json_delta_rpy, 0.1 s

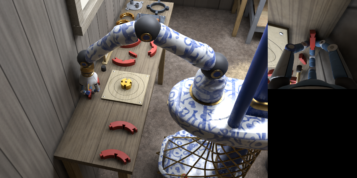R 627 46 18, 11 -11 -99, 97 -20 13, 15, tips 0 -16 147, 14 8 148, -13 7 148. Base. Camera 173 880 1047, 17 -65 -74, -97 -24 -2

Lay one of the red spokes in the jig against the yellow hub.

{"arm": {"grip": 0.00, "thumb": {"thumb_x": 0.0, "thumb_y": 2.7, "thumb_z": -1.2}, "index": {"index_x": -3.5, "index_y": -2.1, "index_z": -1.4}, "middle": {"middle_x": 2.4, "middle_y": -1.4, "middle_z": -1.3}}}
